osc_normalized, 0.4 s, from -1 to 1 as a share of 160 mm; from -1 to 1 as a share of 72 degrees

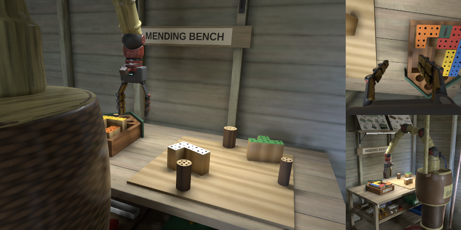R 626 121 990, 0 0 -100, -16 99 0, 92. Base. Camera -205 -421 1240, 88 39 -26, 41 -91 3

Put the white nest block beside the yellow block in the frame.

[-0.136, -0.333, 0.006, -0.004, 0.004, -0.493, -0.40, 0.000, 0.000, 0.000]
